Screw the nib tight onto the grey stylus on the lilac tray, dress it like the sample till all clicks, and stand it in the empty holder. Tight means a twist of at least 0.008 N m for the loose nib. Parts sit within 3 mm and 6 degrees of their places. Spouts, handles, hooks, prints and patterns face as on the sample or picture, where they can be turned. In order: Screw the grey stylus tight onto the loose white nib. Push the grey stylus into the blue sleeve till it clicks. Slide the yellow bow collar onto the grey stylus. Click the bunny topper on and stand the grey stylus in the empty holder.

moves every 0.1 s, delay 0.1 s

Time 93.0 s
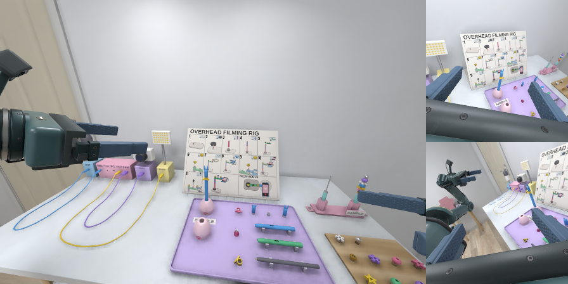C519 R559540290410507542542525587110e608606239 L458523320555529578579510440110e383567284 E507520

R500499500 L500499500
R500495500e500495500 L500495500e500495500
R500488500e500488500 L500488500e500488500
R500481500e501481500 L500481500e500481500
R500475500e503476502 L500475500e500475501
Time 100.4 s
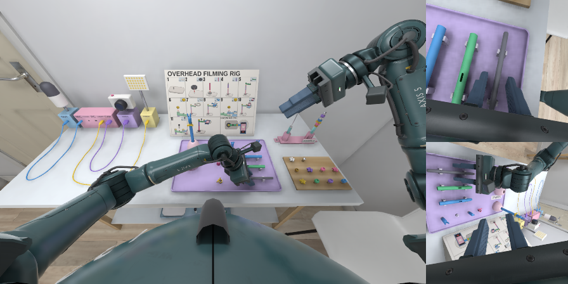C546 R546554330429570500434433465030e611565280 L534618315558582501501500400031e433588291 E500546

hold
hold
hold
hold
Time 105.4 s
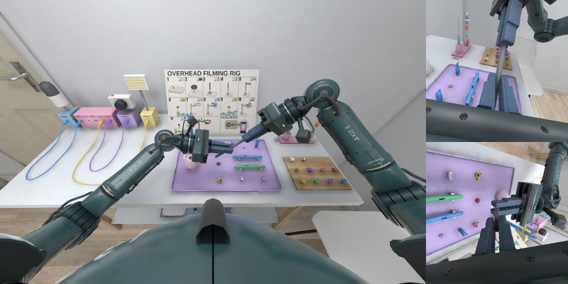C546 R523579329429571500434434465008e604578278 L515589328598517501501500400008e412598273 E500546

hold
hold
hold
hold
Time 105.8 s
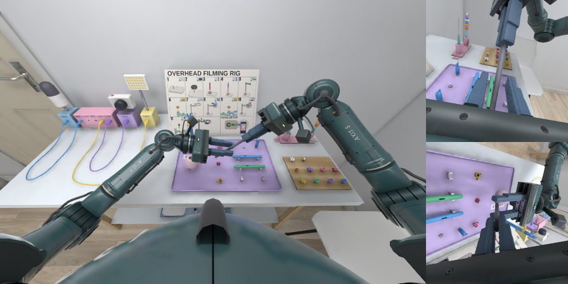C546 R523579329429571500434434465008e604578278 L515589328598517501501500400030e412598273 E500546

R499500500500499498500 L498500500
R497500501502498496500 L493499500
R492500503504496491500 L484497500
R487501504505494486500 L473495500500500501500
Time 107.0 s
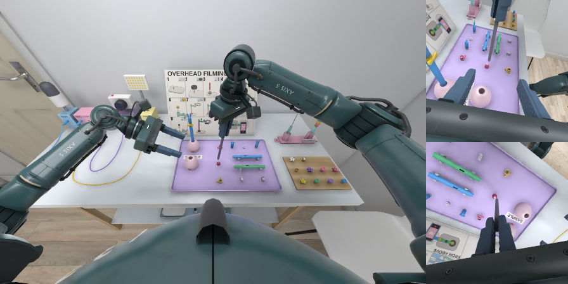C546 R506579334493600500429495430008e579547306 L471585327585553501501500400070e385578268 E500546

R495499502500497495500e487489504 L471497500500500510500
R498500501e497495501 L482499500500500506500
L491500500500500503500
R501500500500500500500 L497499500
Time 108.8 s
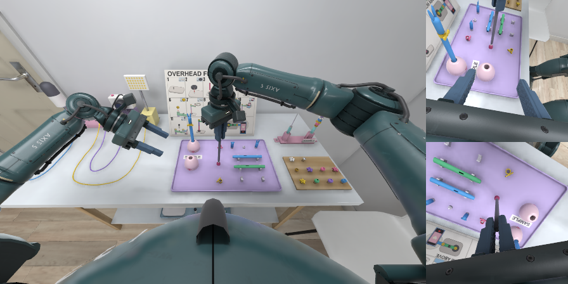C546 R503583339500600500419500441008e573540313 L458583331577564501501500400070e379571269 E500546

R499502500500555500500
R499502500500555500500
R500502501500555500500
R500502501500555501500
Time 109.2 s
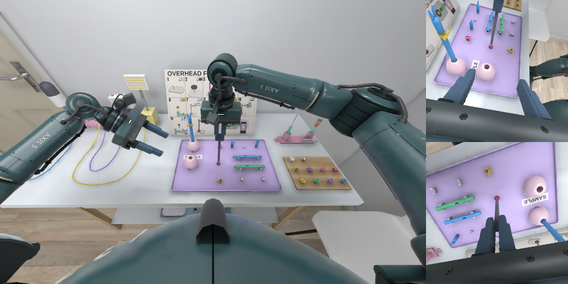C546 R504584335500600500401500515007e573540309 L459583327577564501501500400070e379571266 E500546

R500502501500555501500
R500502501500555500500
R500502501500555500500
R500502500500555500500
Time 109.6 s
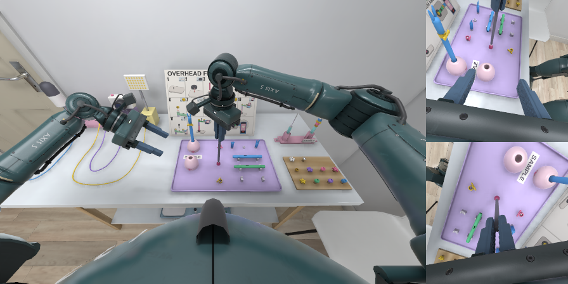C546 R504584335500600500444500583007e573541309 L459583327577564501501500400070e379571266 E500546

R500502500500555500500
R500502500500555500500
R500502501500555500500
R500502501500555500500
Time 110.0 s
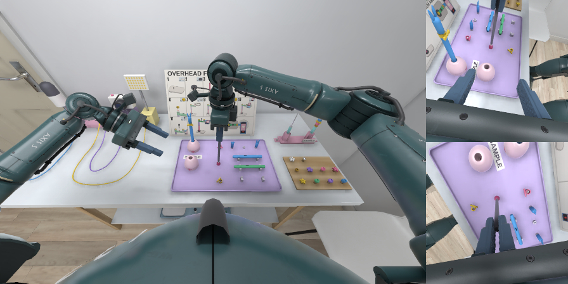C546 R504584335500600500521500598007e573542309 L459583327577564501501500400070e379571266 E500546

R500502501500555500500
R500502500500555501500
R500502500500555501500
R500502500500555500500e501496500
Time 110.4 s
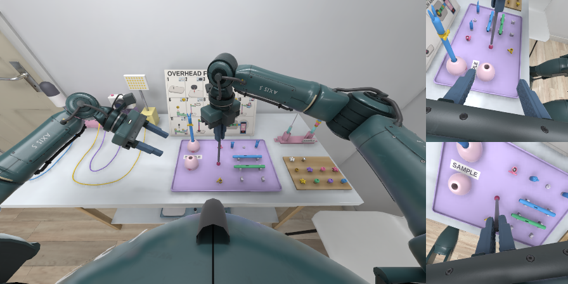C546 R504584335500600500586500552007e573543309 L459583327577564501501500400070e379571266 E500546

R500502500499555500500
R501502500499555500500
R501502500500556501500
R500502500500555500500
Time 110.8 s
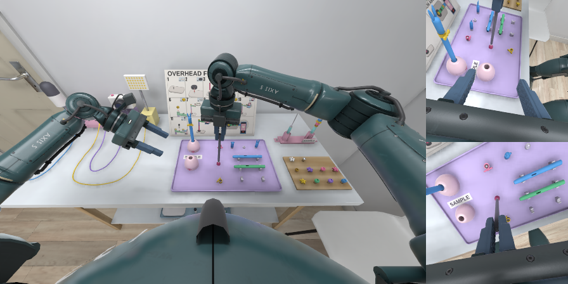C546 R504584335500600500596500473007e573542309 L459583327577564501501500400070e379571266 E500546

R500502500499555500500
R500502500499555500500
R500502500500555501500
R500502500500551500500
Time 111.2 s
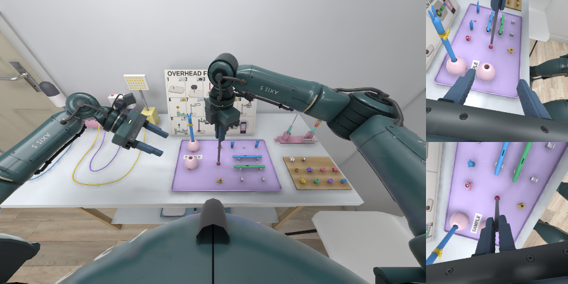C546 R504584335500600500546500411007e573543309 L459583327577564501501500400070e379571266 E500546

R500502500500534500500
R500502500500515500500
hold
hold
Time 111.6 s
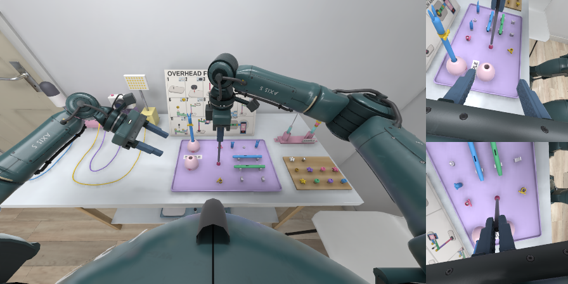C546 R504584335500600500497500400007e573543309 L459583327577564501501500400070e379571266 E500546

R500502500500500500511
hold
hold
hold
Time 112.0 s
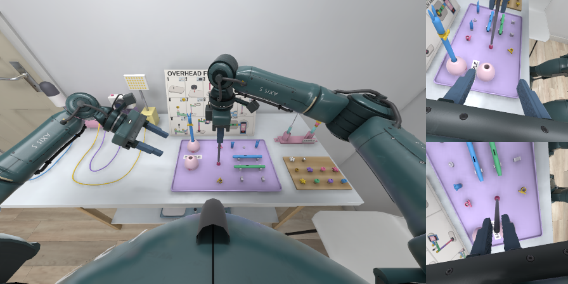C546 R504585335500600500496500400018e573544308 L459584327577564501501500400070e379571266 E500546

R500500500500497500500
R500500500500486500500
R500500500500473500500
R500500500500459500500
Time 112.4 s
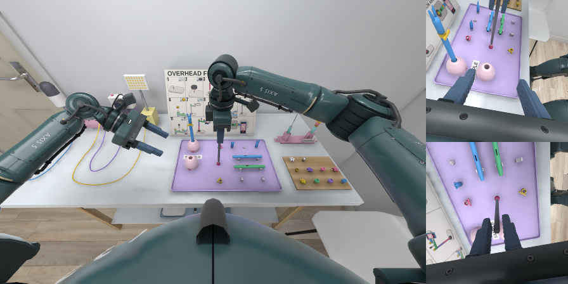C546 R504585335500600500505500400018e573543308 L459583327577564501501500400070e379571266 E500546

R500500501500449500500
R500500501500446500500
R500499500500445500500
R500499500501444500500
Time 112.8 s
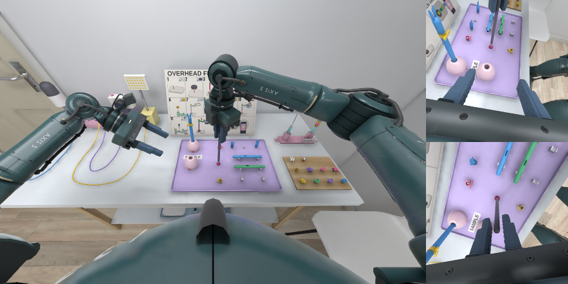C546 R504585335500600500568500426018e573543308 L459583327577564501501500400070e379571266 E500546

R500500500501445500500
R499500500500445500500
R499500500500445500500
R500500500500445500500
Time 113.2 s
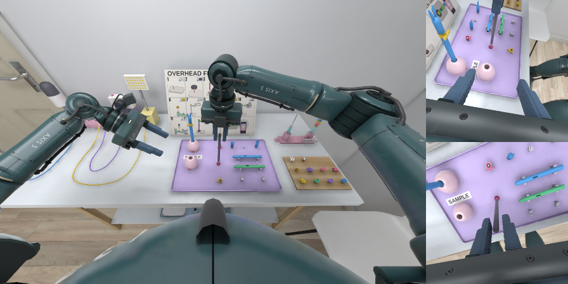C546 R504585335500600500600500500018e574542309 L459583327577564501501500400070e379571266 E500546

R500500500500445500500
R500500500501445500500
R500500500501445500500
R500500500500444500500
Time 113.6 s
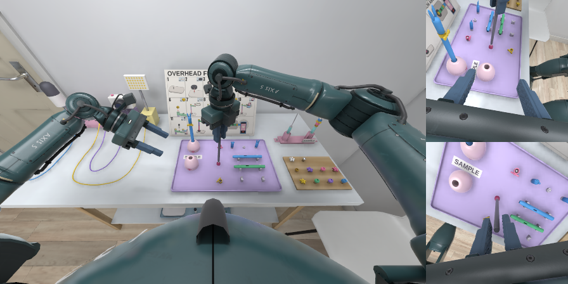C546 R504585335500600500568500573018e574541309 L459583327577564501501500400070e379571266 E500546

R500500500500444500500
R499500500500445500500
R500499500501445500500
R500499500501445500500
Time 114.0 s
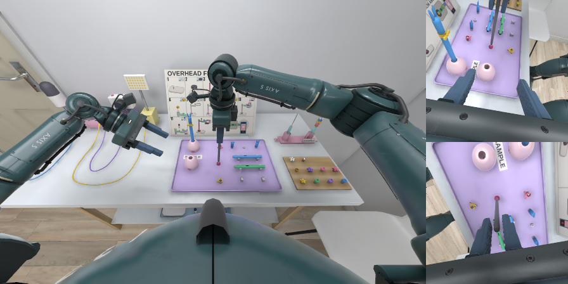C546 R504585335500600500493500600018e574540309 L459583327577564501501500400070e379571266 E500546

R500500500500445500500
R500500499500445499500
R500500499500445500500
R500500500500444500500
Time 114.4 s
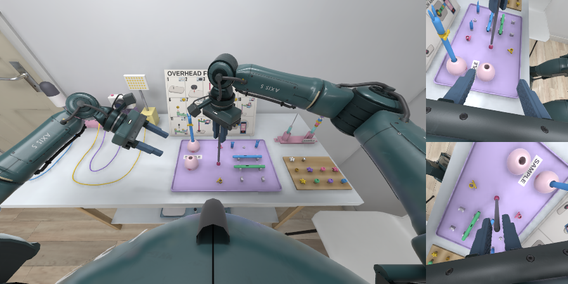C546 R504584335500600500422500563018e574540309 L459583327577564501501500400070e379571266 E500546

R501500500500444500500
R500500500501445500500
R500500500501445500500
R500500500500445500500
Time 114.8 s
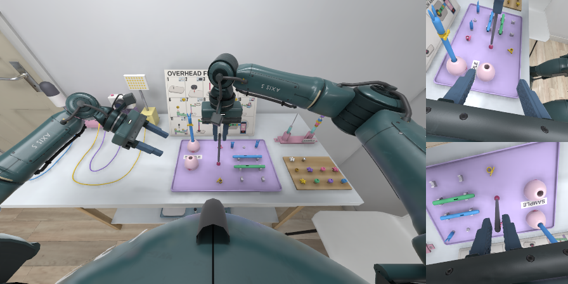C546 R504584335500600500401500485018e574539308 L459583327577564501501500400070e379571266 E500546

R501500500500447499500
R500500500500458499500
R500500500500472500500
R500500500500486500500
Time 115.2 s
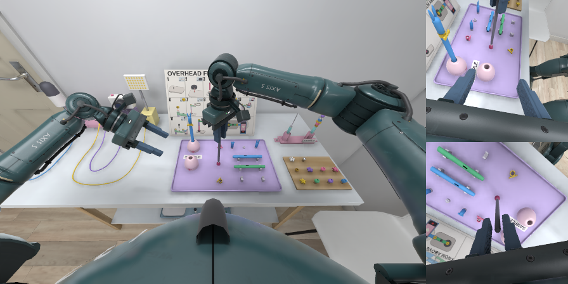C546 R504584335500600500437500422018e574539309 L459583327577564501501500400070e379571266 E500546

hold
hold
R500500500500500500481
hold
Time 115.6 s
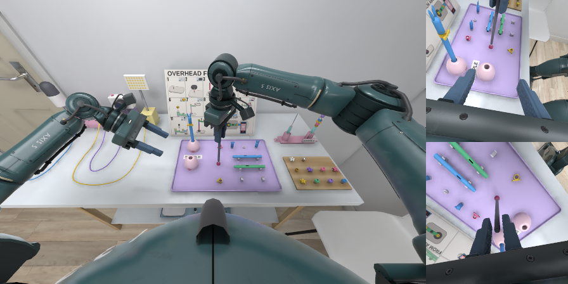C546 R504584335500600500447500415018e574539309 L459583327577564501501500400070e379571266 E500546

hold
hold
R500500500500503500500
R500500500500513500500
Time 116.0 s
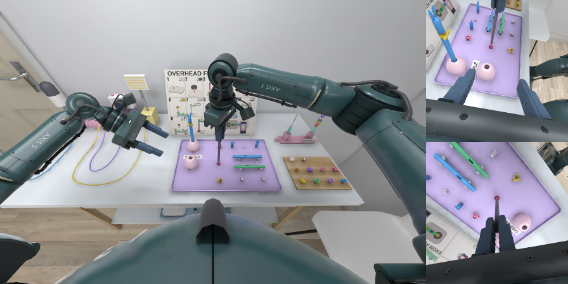C546 R504584335500600500448500415007e574539309 L459583327577564501501500400070e379571266 E500546

R500500500500526500500
R500500500500539500500
R500500500500548500500
R500500500500552500500
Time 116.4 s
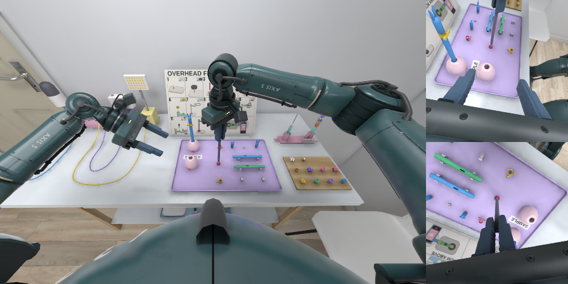C546 R504584335500600500421500439007e574539309 L459583327577564501501500400070e379571266 E500546

R500500500500553500500
R499500500500553500500
R499500500500553500500
R500500500500553500500
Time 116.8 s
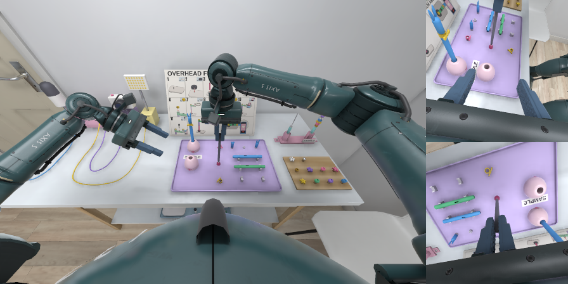C546 R504584335500600500401500512007e574539309 L459583327577564501501500400070e379571266 E500546

R500500500500553501500
R500500501500553501500
R500500501500552500500
R500500501500553500500
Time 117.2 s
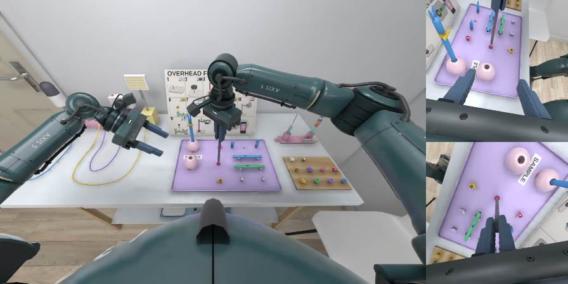C546 R504584335500600500439500579007e574540309 L459583327577564501501500400070e379571266 E500546

R500500500500553500500
R500500500500553500500
R500500500500552500500
R500500500500552500500
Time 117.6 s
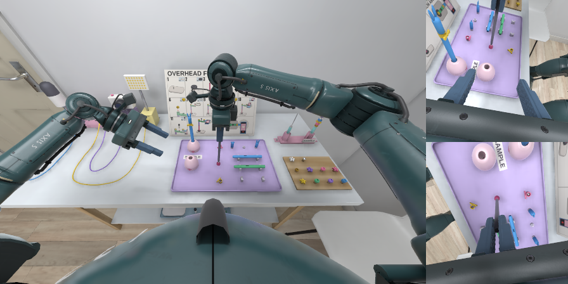C546 R504584335500600500513500599007e574540309 L459583327577564501501500400070e379571266 E500546

R500500500500553500500
R500500500500553500500
R500500500500552500500
R500500500500552500500
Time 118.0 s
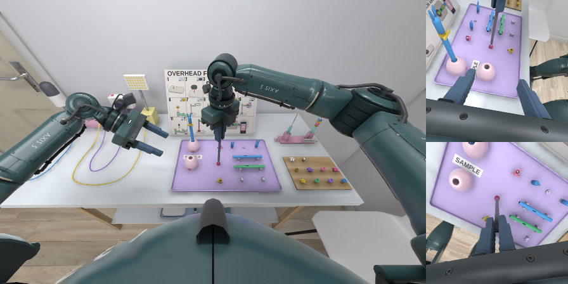C546 R504584335500600500579500561007e573540309 L459583327577564501501500400070e379571266 E500546

R501500500500553501500
R501500500500553501500
R500500501500553500500
R500500500499553500500
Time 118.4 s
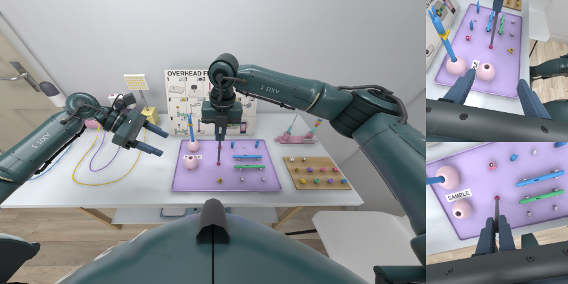C546 R504584335500600500599500488007e574541308 L459583327577564501501500400070e379571266 E500546

R500500500500552500500
R500500500500553500500
R500500500500553500500
R500500500500553500500
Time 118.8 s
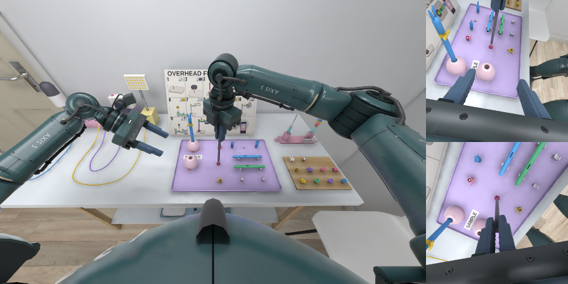C546 R504584335500600500561500421007e573542309 L459583327577564501501500400070e379571266 E500546

R500500500500549500500
R500500500500532500500
R500500500500513500511
hold
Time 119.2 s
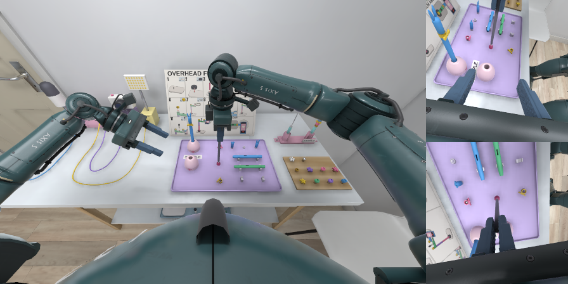C546 R504584335500600500500500400007e573543309 L459583327577564501501500400070e379571266 E500546

hold
R500501500500500500500
hold
hold
